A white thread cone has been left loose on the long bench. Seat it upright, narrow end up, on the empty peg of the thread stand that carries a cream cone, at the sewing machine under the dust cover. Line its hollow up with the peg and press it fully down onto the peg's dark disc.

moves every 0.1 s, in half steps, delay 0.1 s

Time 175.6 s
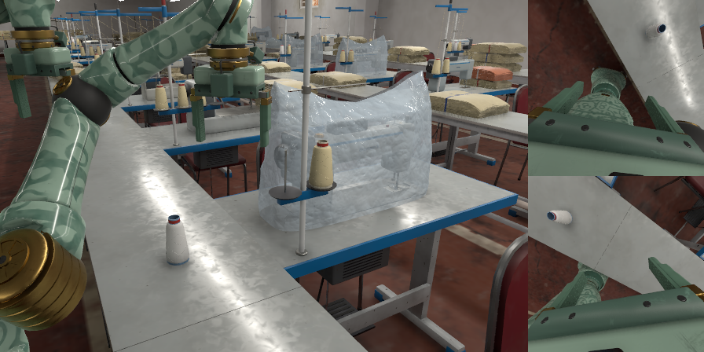C521 R486550421499600500596500471110e423530419 L396543441500600500596500472110e328511434

hold
R499494497 L499494497
R500482496e499484493 L498482495e499484493
R498466495e498468488 L498468495e498468488
R497454492503500499500e500458485 L499454493503500499500e501458483
R498446495e502452481 L498446495e505456478
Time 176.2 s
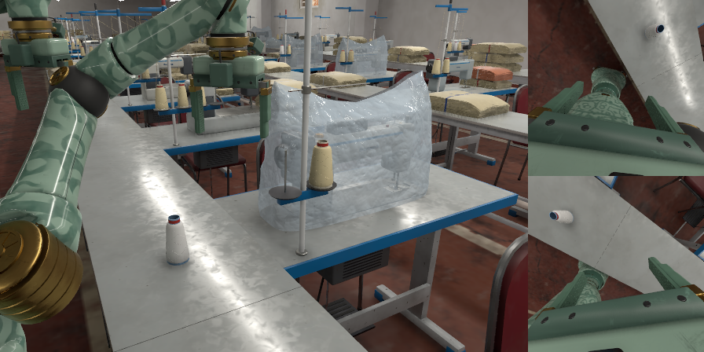C521 R486543420500600500596500471110e423524416 L396536440500600500596500472110e328505431

R500448500e502452479 L501448498e507458479
R500456500e503456484 L500456500e505460483
R500464500e502464490 L500464500e503464488
R500460500e503462488 L500460500e504462486
R500460500e503460488 L500460500e504460486
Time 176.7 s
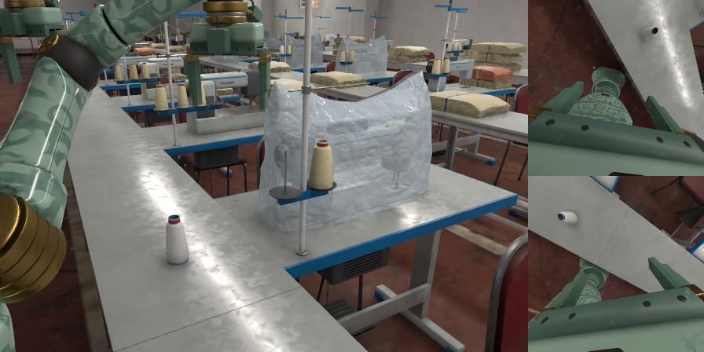C521 R486532420500600500596500471110e424514413 L396525440500600500596500472110e329496427

R500460500e503460488 L500460500e504460486
R500460500500500500500e502462490 L500460500e505462489
R500460500e502462490 L499460502e505462489
R499464502e502464490 L499464502e504464491
R499472502e502472496 L499472502497500501500e502468494
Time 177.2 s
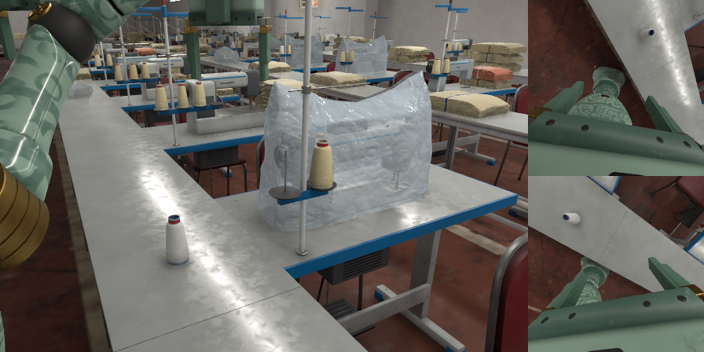C521 R486521421500600500596500471110e424503409 L396514441500600500596500472110e330486423

R499486502e502484501 L501486503e502478501
R501496503500500500500
hold
hold
R499496497500500500500
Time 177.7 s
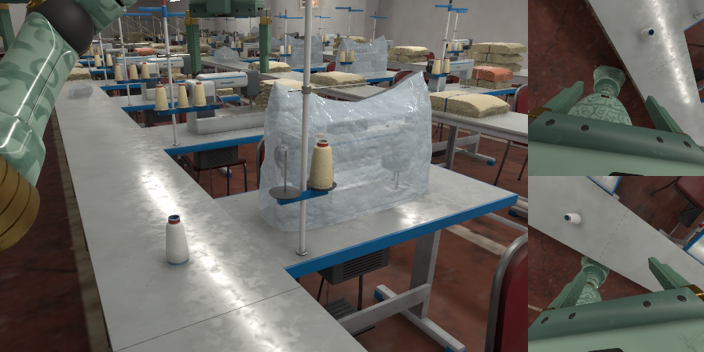C521 R486519421500600500596500471110e425500409 L397512442499600499596500472110e331481423

hold
R509504495499492497500
R525514491494482493500
R545522487490470489500
R557524483487458486500
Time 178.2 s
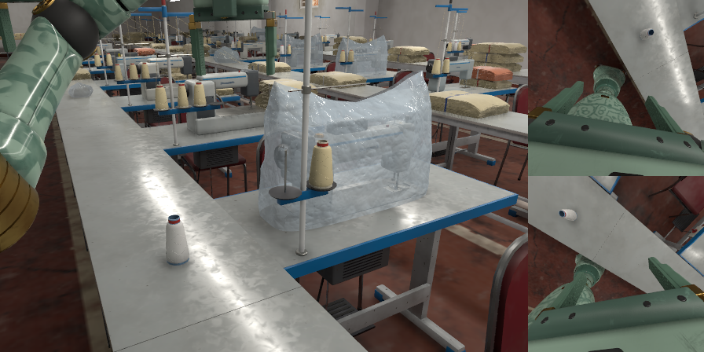C521 R490521420503600497598496480110e426501410 L396512441500600499596500472110e331481423

R560526482482448481500e521536518
R560524482476444479500
R556518487471440477500
R549512493465434474500
R541506500459432474500
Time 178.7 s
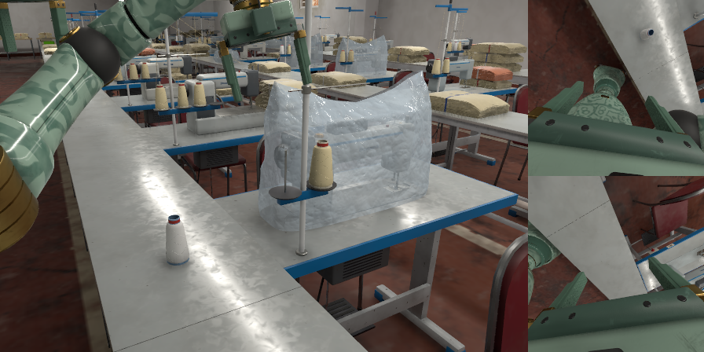C521 R506527416526595483592481534110e431512415 L397512441500600499596500472110e331481423

R533500505453430473500
R524496515446428474500e474574519
R516494524441428475500e485602520
R509496534434428476500e492616514
R501496544429428478500e500622504
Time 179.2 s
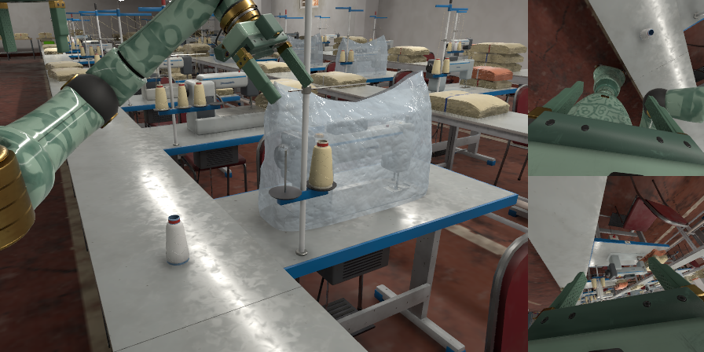C521 R514527420562573471545497589110e426530420 L396512441499600499596500472110e331481423

R490500553424428478500e507624494
R483504560422432479500e513622484
R474510565420434479500e522616475
R465518570419436480500e530610465
R458528573417438480500e517598461
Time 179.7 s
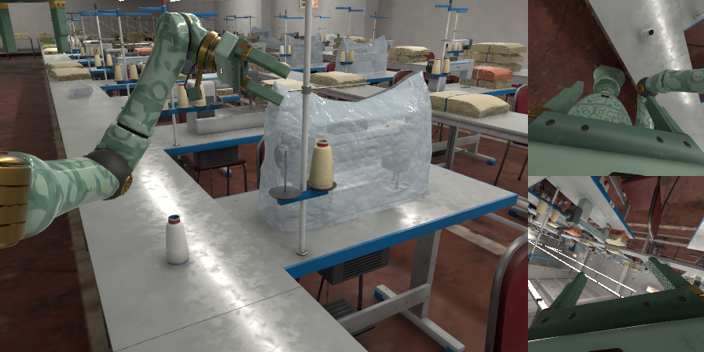C521 R509529436590539481490561579110e428563418 L396512441499600499596500472110e331481423

R451538575417440480500e509586458
R442548575415442479500e497578457
R434558572416444477500e480572455
R430568566418446478500e475568452
R426574560423448478500e496564448
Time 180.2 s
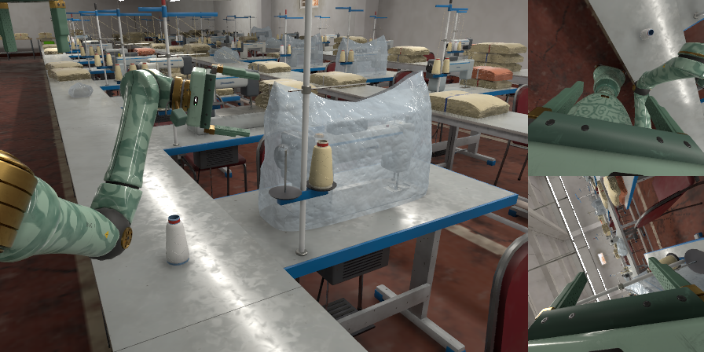C521 R494542457598517514483599501110e429586406 L396512441499600499596500472110e331481423

R425582553424450478500e500560445
R425590544426450479500e489554445
R422590534433452480500e482548445
R424592524437456479500
R428590515441458481500
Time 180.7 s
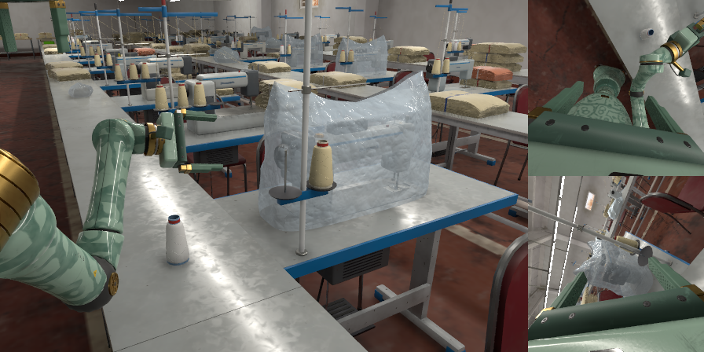C521 R470569470585520549522571433110e425604388 L396512441499600499596500472110e331481423

R431590509444460483500
R436586503451462483500
R439582495454464485500
R443574491458466486500
R446570488462468488500
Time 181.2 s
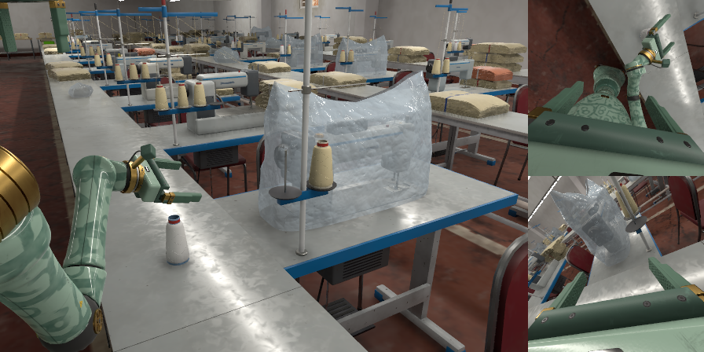C521 R454590470570533563554533423110e423611377 L396512441499600499596500472110e331481423

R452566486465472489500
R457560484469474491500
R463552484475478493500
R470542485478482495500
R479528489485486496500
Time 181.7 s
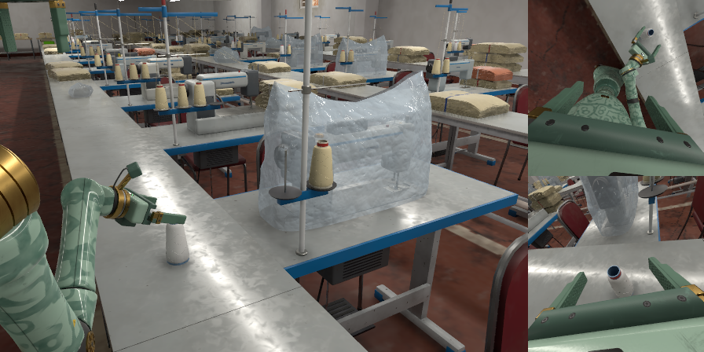C521 R442606467557547567574506433110e423615368 L396512441499600499596500472110e331481423

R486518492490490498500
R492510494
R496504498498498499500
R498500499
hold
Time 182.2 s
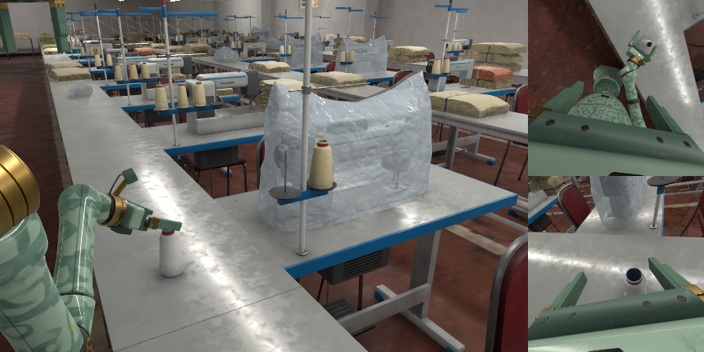C521 R439610465554550568578500438110e423616365 L396512441500600499596500472110e331481423

hold
hold
R513512490
R527530483
R531552483
R528568490500500500478
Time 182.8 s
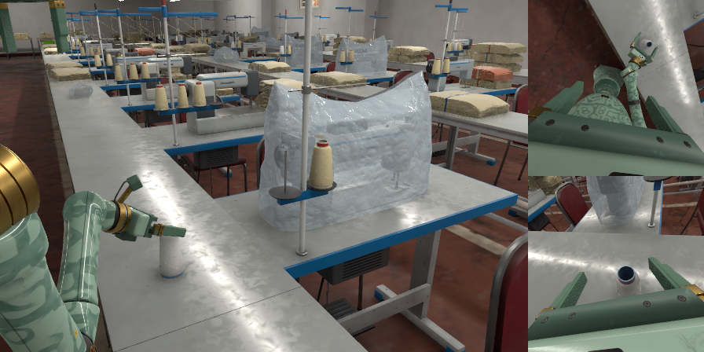C521 R444617463554550568578500438110e427617360 L396512441500600499596500472110e331481423

R520568500
R514556504
R507538503
R503522503
R501508503
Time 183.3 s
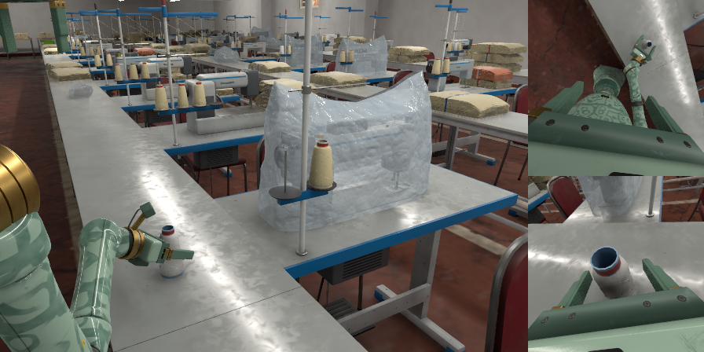C521 R447630463554550568578500438088e431618357 L396512441500600499596500472110e331481423

hold
hold
R500500500500500500460
R500500500500500500460
R499498497500500500481
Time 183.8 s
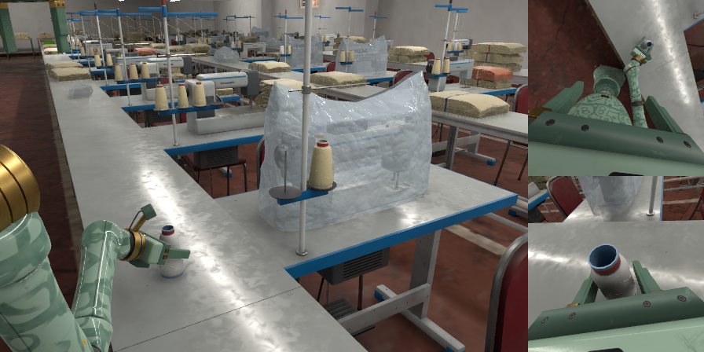C521 R447630464554550568578500438050e432618357 L396512441500600499596500472110e331481423

R499498497
hold
hold
R500498500
hold
hold
R500496500
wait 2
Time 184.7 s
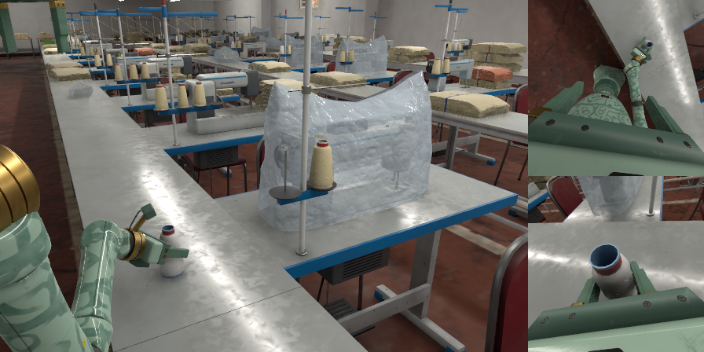C521 R447630464554550568578500438049e432618357 L396512441499600499596500472110e331481423

hold
R501482498
R503460499
R512440498500502500500
R522426499500506500500
R538414499500510500500
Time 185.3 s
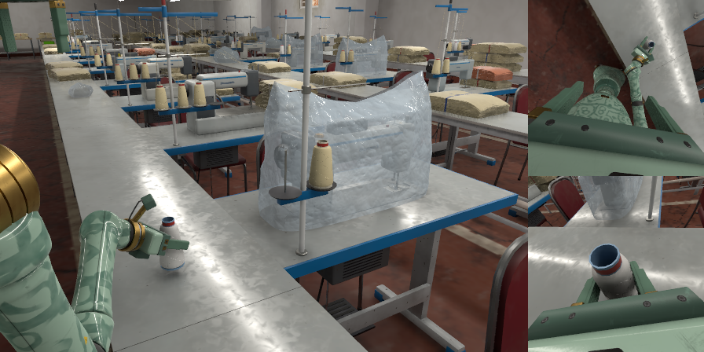C521 R448623463554550567578500437049e432617359 L396512441500600499596500472110e331481423

R549410497500512500500e537482546
R560412497500514500500e575470554
R570416500500516500500e597458557
R577418498500520500500e599448553
R579422499500520500500e601434548
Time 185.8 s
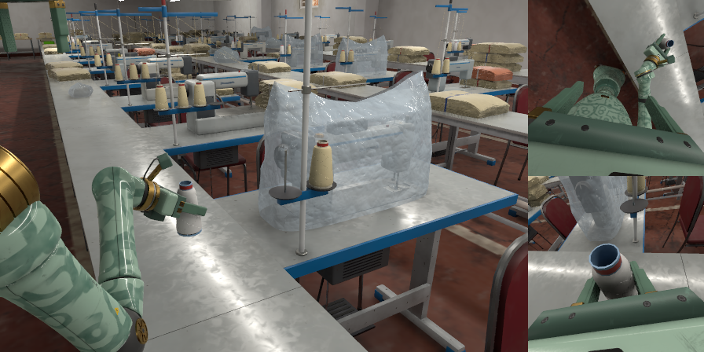C521 R463599463561550561570500429049e446611371 L396512441500600499596500472110e331481423

R581426500500520500500e600424541
R582428501500520500500e592420533
R584430503500518500500e577422529
R585430504500518500500e560426523
R584430508500516500500e550426520
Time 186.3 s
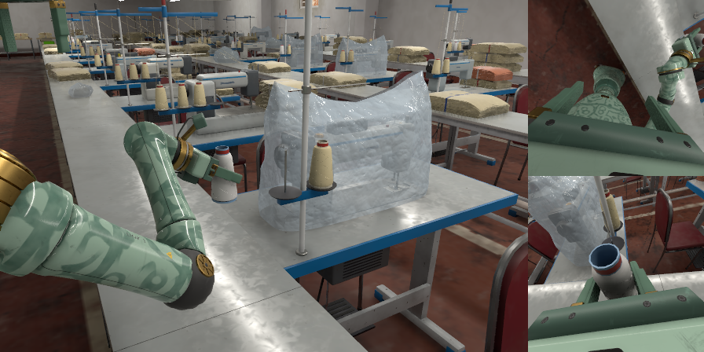C521 R487578464573550547554500416049e474587383 L397512441500600499596500472110e331481423

R580432511500516500500e549420517
R570440515500512500500e541424516
R556448517501508498500e529436513
R538458518501506498500e516450513
R522468516e503468514
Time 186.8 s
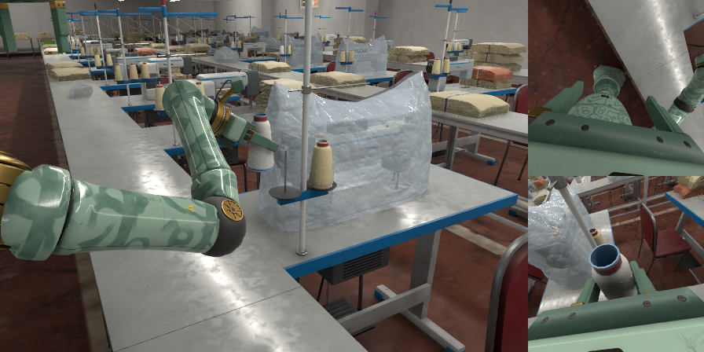C521 R506562467578550537543500410049e483568388 L397512441499600499596500472110e331481423

R509482510
hold
hold
hold
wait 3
R496500498
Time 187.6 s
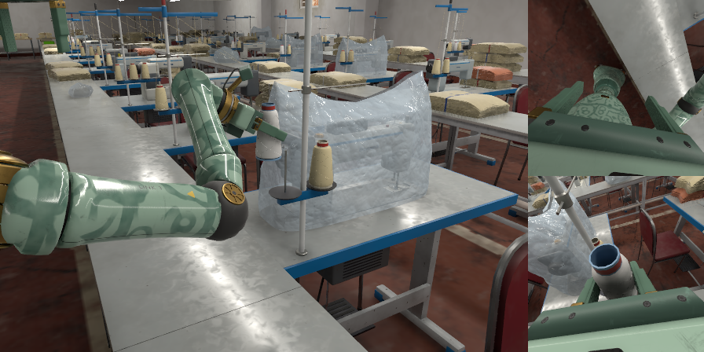C521 R508559469578550537543500410049e483567389 L397512441499600499596500472110e331481423

hold
hold
hold
R508498517
R519496537
R527496553
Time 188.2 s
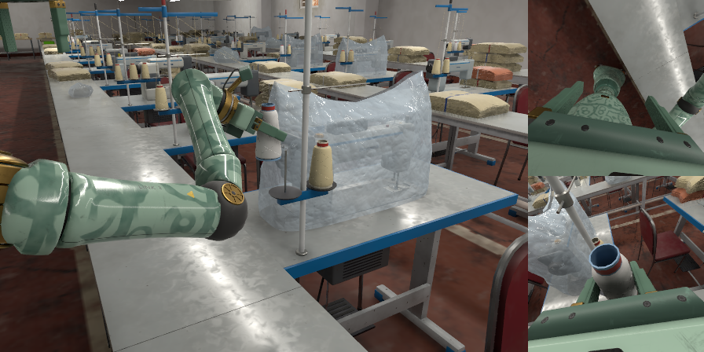C521 R509559471578550537543500410049e482567390 L397512441499600499596500472110e331481423

R530496563
R528498562
R525498554
R519496541
R512496527
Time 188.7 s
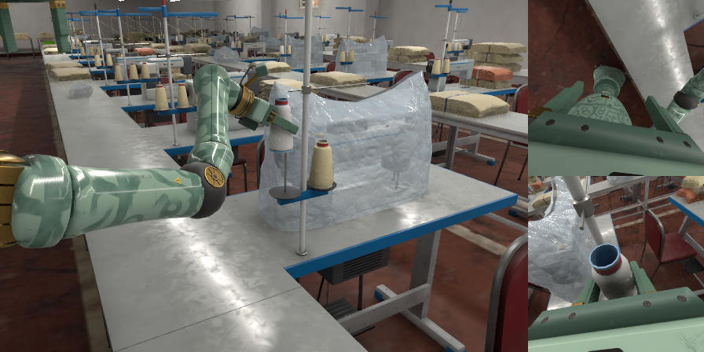C521 R517559487578550537543499410049e471561402 L397512441499600499596500472110e331481423

R507498514
R502502505
R499512502
R500526500
R500546500
